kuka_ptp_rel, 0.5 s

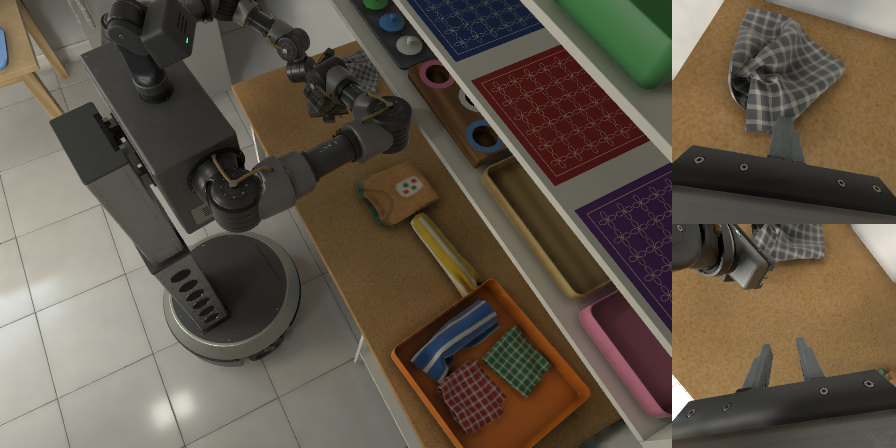R joints 87 6 -103 104 -66 -30 127, 507 24 958, 37 24 -90, 80 -57 18, 34. L joints 68 28 -99 91 -42 -52 129, 628 180 856, 63 2 -77, -5 -100 -6, 0. Torso joints 813. Base. Camera -63 -752 2175, 27 35 -90, 82 -57 2

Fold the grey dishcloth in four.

L: PTP_REL {A1 -1.18, A2 1.23, A3 0.44, A4 3.98, A5 -1.29, A6 -2.96, A7 1.79}
